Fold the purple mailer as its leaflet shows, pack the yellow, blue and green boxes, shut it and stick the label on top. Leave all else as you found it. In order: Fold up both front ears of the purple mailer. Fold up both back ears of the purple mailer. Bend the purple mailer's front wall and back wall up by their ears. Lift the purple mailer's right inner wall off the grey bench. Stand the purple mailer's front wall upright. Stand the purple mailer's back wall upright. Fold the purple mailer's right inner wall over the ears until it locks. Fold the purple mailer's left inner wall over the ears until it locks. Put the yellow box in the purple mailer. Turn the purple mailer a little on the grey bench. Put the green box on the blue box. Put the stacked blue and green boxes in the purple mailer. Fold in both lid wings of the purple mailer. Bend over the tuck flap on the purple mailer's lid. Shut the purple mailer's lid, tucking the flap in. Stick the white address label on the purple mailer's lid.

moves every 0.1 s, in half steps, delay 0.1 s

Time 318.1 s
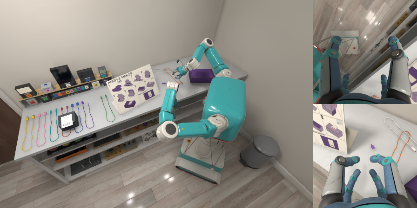C546 R539688522442574534581547535036t500476623i525500623m500525623r475500623e607642568 L526696425500600501408500462126t500573623i573500623m500427624r427500623e516659357

B492548599
B492550601
B492552593
R501498502 B492555586
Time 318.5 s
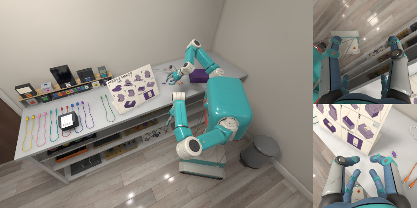C546 R524689500436574519571547553036t500476623i525500623m500525623r475500623e579642561 L535696403500600501419500441126t500573623i573500623m500427624r427500623e541659335

B492557583
B492559579
B493562572
B493564565
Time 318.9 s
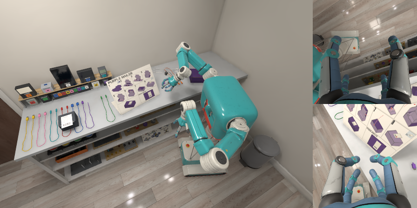C546 R515688478433574505557547567036t500476623i525500623m500525623r475500623e555642549 L546696385500600500434500425126t500573623i573500623m500427624r427500623e567659320

B494567547
R500496504 L497498504 B494570533
B492570541
L506496499 B491570554
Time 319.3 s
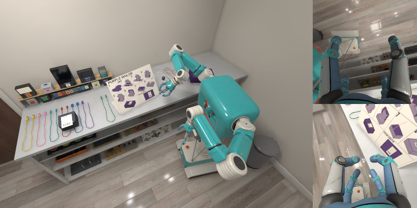C546 R511689465433575497549547573036t500476623i525500623m500525623r475500623e540642539 L553696377500600500444500417126t500573623i573500623m500427624r427500623e585659314

R503498496 B492571559
B494573546
L497500499500502500500 B497575515
B497577493
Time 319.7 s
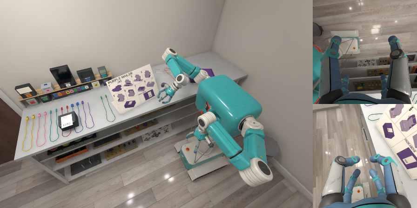C546 R509689444435574485535547581036t500476623i525500623m500525623r475500623e525642523 L565696365499600500459500409126t500573623i573500623m500427624r427500623e607659309

R504496507 B496578488
L504496503 B494577494
L501496502
hold
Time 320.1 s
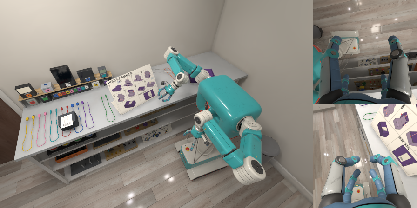C546 R509688452434574489540547579036t500476623i525500623m500525623r475500623e529642528 L561696369500600500453500412126t500573623i573500623m500427624r427500623e601659310

R503496496
Re503494496
R498500501500502500500
R503496505
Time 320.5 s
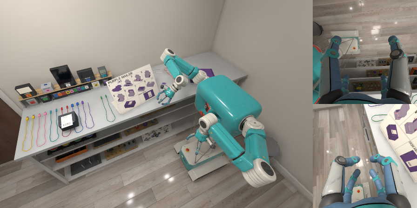C546 R507689442435575484534547581036t500476623i525500623m500525623r475500623e522641520 L565696364500600500460500408126t500573623i573500623m500427624r427500623e611659308

hold
R502498499
hold
R500498500 B500500496
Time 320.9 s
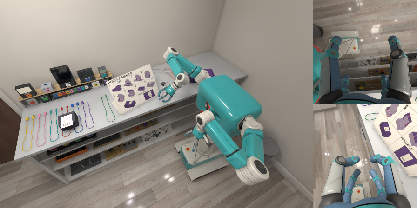C546 R509688446434574486537547580036t500476623i525500623m500525623r475500623e528641525 L565696366500600500457500410126t500573623i573500623m500427624r427500623e604659309

B502502471
R497498508 B506501487
B512500512
B521501502
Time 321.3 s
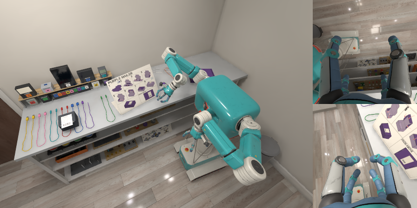C546 R506688447434574487538547579036t500476623i525500623m500525623r475500623e525641524 L560696366499600500456500410126t500573623i573500623m500427624r427500623e601659308

B530501501
B539501500
B546501501
B552501502
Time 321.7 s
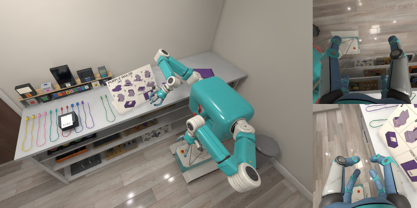C546 R491688438435574486536547581036t500476623i525500623m500525623r475500623e510641517 L548696358500600500458500409126t500573623i573500623m500427624r427500623e593659303

B558502503
B562502505
B565502503
B568502502
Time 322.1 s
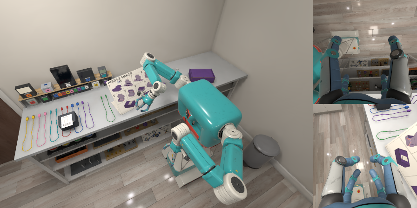C546 R467688422435574483532547582036t500476623i525500623m500525623r475500623e483641502 L527696345499600500462500407126t500573623i573500623m500427624r427500623e575659293

B570502504
B570502504
B568502503
B568502502
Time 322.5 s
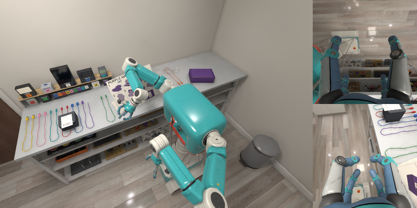C546 R440689404436574480529547583036t500476623i525500623m500525623r475500623e452641485 L503696330500600500467500406126t500573623i573500623m500427624r427500623e554659279

B564502503
B561502502
B556502500
B551502499
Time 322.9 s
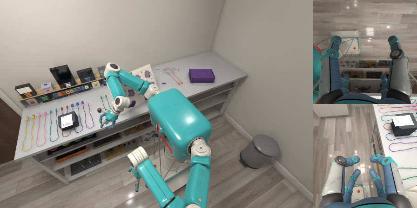C546 R415688386437574477525547585036t500476623i525500623m500525623r475500623e424641467 L482696314500600500471500404126t500573623i573500623m500427624r427500623e534659265

B545503498
B539503496
B532503492
B524503490
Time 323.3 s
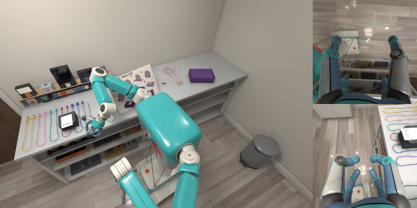C546 R399689372438574475522547585036t500476623i525500623m500525623r475500623e404641452 L468696303500600500474500404126t500573623i573500623m500427624r427500623e521659255

B516503489
B508503489
hold
hold
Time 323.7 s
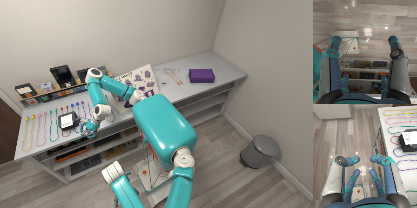C546 R394689371438574476524547585036t500476623i525500623m500525623r475500623e398641449 L462696300500600500472500404126t500573623i573500623m500427624r427500623e513659251

hold
hold
R500498500
hold
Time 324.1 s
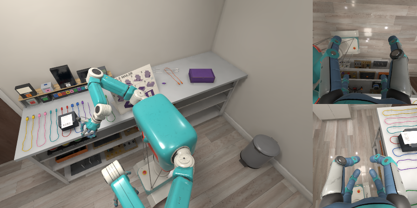C546 R394688371437574476524547585036t500476623i525500623m500525623r475500623e399641450 L462696301500600500472500404126t500573623i573500623m500427624r427500623e512659251

hold
hold
R479508508500514504500 B500500500
R454520516502528508500
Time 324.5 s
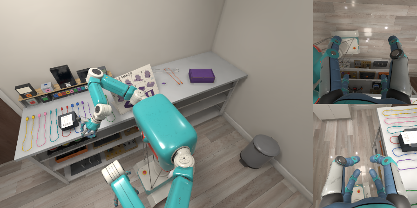C546 R394688371437574477525547585036t500476623i525500623m500525623r475500623e399641450 L462696301500600500472500404126t500573623i573500623m500427624r427500623e513659251

R429532525502542513500
R412540531501554515500
R404544533502560517500
R401544534502562517500e485532461
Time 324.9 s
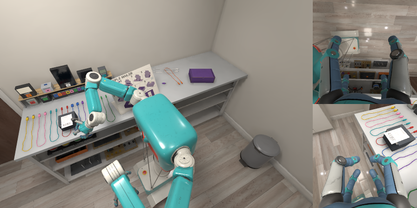C546 R377697378426568503548550572036t500476623i525500623m500525623r475500623e396646446 L462696301500600500472500404126t500573623i573500623m500427624r427500623e512659251

R403546534502560517500e489526456
R403546534503558519500e493522450
R408544535502554517500e492530453
R421544533503546514500
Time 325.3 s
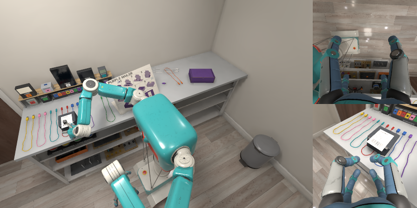C546 R355707386428557538569556546036t500476623i525500623m500525623r475500623e393652436 L462696301499600500472500404126t500573623i573500623m500427624r427500623e512659251

R446542530502530508500
R470534524500514504500
R488516517
R497504508
